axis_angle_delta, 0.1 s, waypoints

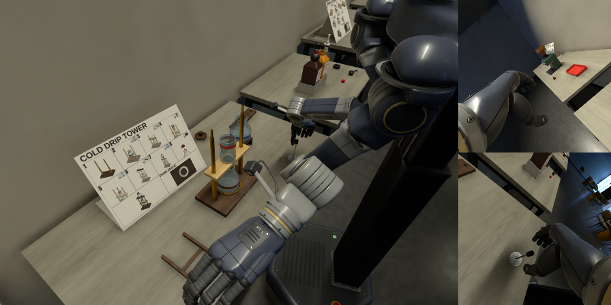R 236 -205 104, 0 0 -100, -34 -94 0, 57, tips 15 10 125, 21 84 126, 4 81 126, -13 82 122, -28 83 109. L 352 557 350, 29 38 -88, -50 -72 -48, 74, tips 15 -2 124, 21 -91 126, 4 -92 125, -12 -92 122, -28 -93 107. Base. Camera 279 718 794, 20 -72 -66, -96 -27 0

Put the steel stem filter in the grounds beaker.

right position: 0.0 0.0 -1.4; rotation: -0.75 -0.43 -0.50 0.4; gripper: 3.8; thumb: 0.0 0.9 0.0; index: 0.0 -1.1 0.0; middle: 0.0 -0.8 0.0; ring: 0.0 -0.8 0.0; little: 0.0 -0.8 0.0
left position: 0.1 -0.1 0.1; gripper: 7.4; thumb: 0.0 0.0 0.0; index: 0.0 0.0 0.0; ring: 0.0 0.0 0.0; little: 0.0 -0.1 0.0
base: 0.1 0.0 0.0
